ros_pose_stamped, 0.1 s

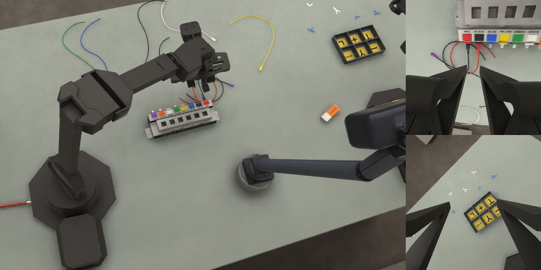R 310 -473 999, 62 1 -78, -43 -83 -35, 66. L 256 100 894, 7 -11 -99, 0 99 -11, 18. Camera -281 384 2057, 31 -21 -93, -25 -96 13
right_pose: {position: {x: 0.3099, y: -0.4731, z: 0.9993}, orientation: {x: -0.903, y: 0.273, z: -0.315, w: 0.101}}
right_gripper: {position: 0.0660}
left_pose: {position: {x: 0.2560, y: 0.1000, z: 0.8936}, orientation: {x: -0.003, y: 0.998, z: -0.055, w: 0.036}}
left_gripper: {position: 0.0179}

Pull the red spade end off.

right_pose: {position: {x: 0.3100, y: -0.4732, z: 0.9994}, orientation: {x: -0.903, y: 0.273, z: -0.315, w: 0.101}}
left_pose: {position: {x: 0.2524, y: 0.1010, z: 0.8808}, orientation: {x: -0.010, y: 0.999, z: -0.046, w: 0.023}}
